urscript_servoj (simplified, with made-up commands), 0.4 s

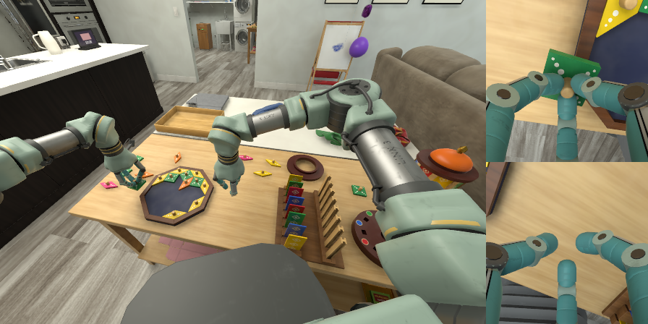R joints 101 19 -109 103 -114 87 -9, 483 -52 112, 8 -1 -100, -40 -92 -2, 20, tips 0 -18 146, 16 9 147, -16 9 147. L joints 91 36 -102 65 -113 95 -72, 614 308 83, 1 0 -100, 30 -95 0, 7, tips 0 13 146, 11 -6 146, -9 -5 146. Torso joints 264. Base. Head -12 43. Camera 108 -16 585, 71 -15 -68, -21 -98 0
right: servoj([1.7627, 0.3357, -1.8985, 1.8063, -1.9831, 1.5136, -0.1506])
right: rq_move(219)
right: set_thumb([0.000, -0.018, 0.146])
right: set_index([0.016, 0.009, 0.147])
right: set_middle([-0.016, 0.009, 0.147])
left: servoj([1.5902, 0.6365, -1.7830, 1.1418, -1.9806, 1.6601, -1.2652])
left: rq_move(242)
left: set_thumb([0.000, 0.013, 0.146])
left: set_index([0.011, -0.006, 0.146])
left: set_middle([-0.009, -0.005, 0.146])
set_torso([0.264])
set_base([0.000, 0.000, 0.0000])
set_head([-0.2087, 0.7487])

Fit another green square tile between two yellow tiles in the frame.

right: servoj([1.8949, 0.6531, -1.9734, 2.0016, -1.9617, 1.5472, -0.3612])
right: set_middle([-0.015, 0.008, 0.147])
left: servoj([1.6036, 0.6445, -1.7667, 1.3528, -2.0158, 1.6742, -1.0385])
left: rq_move(255)
left: set_thumb([0.000, 0.007, 0.144])
left: set_index([0.003, -0.001, 0.142])
left: set_middle([-0.002, -0.001, 0.143])
